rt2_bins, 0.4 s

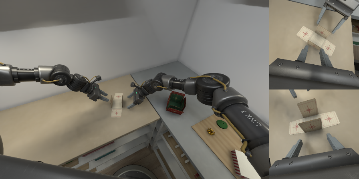R 559 115 831, -11 66 -74, 99 15 -1, 84. L 530 263 891, 27 -50 -82, -88 -48 1, 40. Base. Camera 129 12 1425, 68 10 -73, 14 -99 0

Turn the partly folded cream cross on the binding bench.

0 128 128 128 128 128 128 60 122 119 133 161 150 240 168 128 128 128
